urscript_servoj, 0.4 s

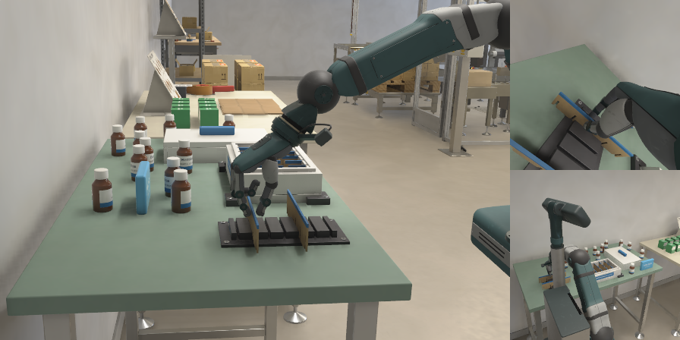R joints -93 32 84 27 0, 7 659 58, 0 0 -100, -6 100 0, 0, tips 15 35 124, 16 58 126, 6 44 74. Torso joints 492. Base. Camera -986 721 393, 96 -6 -26, -6 -100 2
servoj([-1.6284, 0.5653, 1.4688, 0.4628, -0.0020])
rq_move(254)
set_thumb([0.015, 0.035, 0.124])
set_index([0.016, 0.058, 0.126])
set_middle([0.006, 0.044, 0.074])
set_torso([0.492])
set_base([0.000, 0.000, 0.0000])

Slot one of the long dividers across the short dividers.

servoj([-1.6285, 0.5705, 1.4726, 0.4519, -0.0012])
rq_move(255)
set_thumb([0.015, 0.042, 0.124])
set_index([0.017, 0.051, 0.125])
set_base([0.000, 0.000, 0.0002])
